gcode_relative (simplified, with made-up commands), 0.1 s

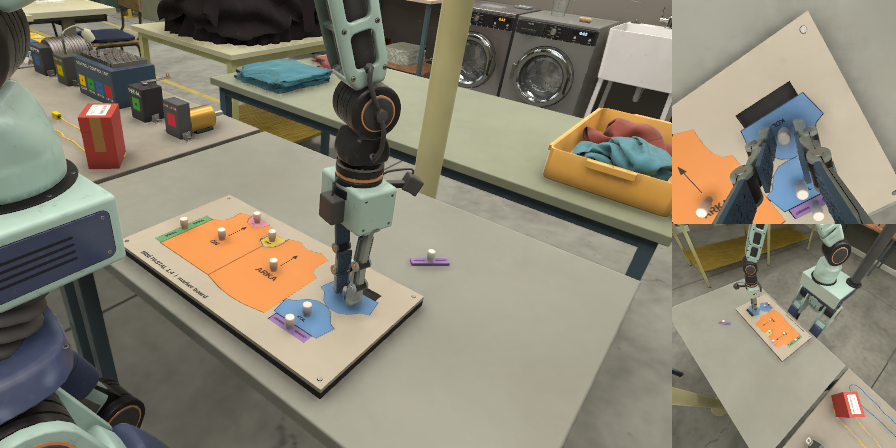R 376 -213 33, 0 0 -100, -31 -95 0, 22. Base. Camera -113 -548 498, 68 51 -52, 63 -77 7

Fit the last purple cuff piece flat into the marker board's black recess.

G91 G1 X6.1 Y-1.1 Z10.3 A0.0 B0.0 C0.5 S50.1
